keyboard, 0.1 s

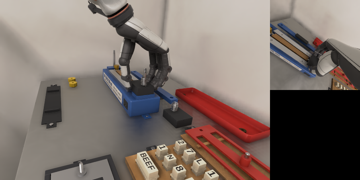R 25 178 504, -2 100 1, 89 1 46, 49, tips 22 30 177, 30 101 178, 6 99 178, -17 97 173, -39 99 155. Base. Camera 266, 2 38 93, 100 -5 0

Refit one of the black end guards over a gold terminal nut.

> x14 thumb -1 -8 1 index 0 5 1 middle 0 2 0 ring 0 1 1
